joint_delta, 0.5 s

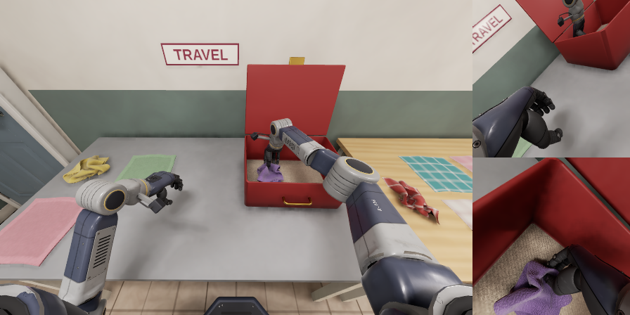R joints 10 80 -82 26 75 -73 18, 668 -159 843, -42 1 -91, 91 -1 -42, 0, tips 18 43 123, 25 58 126, 4 53 125, -13 48 122, -28 50 109. L joints 68 31 -59 124 42 -88 -3, 446 222 932, 16 -6 -99, -93 34 -17, 40, tips 15 -19 124, 21 -74 125, 4 -74 125, -13 -75 121, -28 -77 109. Torso joints 538. Base. Head 0 42. Camera 118 1 1406, 74 0 -67, 0 -100 0

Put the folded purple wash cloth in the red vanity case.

R563518469628491520567512t497485502i497508499m500513500r500517501l499518501 L501499499500499501499501t500500500i500500500m500499500r500500500l500500500 B500500500
